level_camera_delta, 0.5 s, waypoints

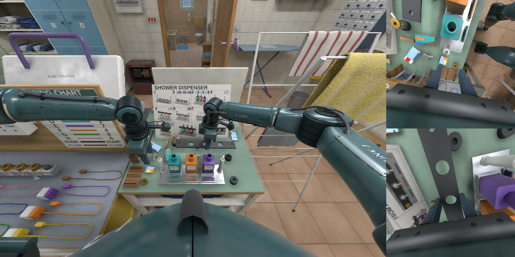R 65 483 405, -5 100 0, 2 1 -100, 43. L -168 407 279, -1 100 0, 0 0 -100, 39. Base. Head 0 44. Camera 565, 0 69 72, 100 0 0

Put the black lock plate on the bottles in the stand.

R449417424500500501490 L446479468499501500500 B500500500
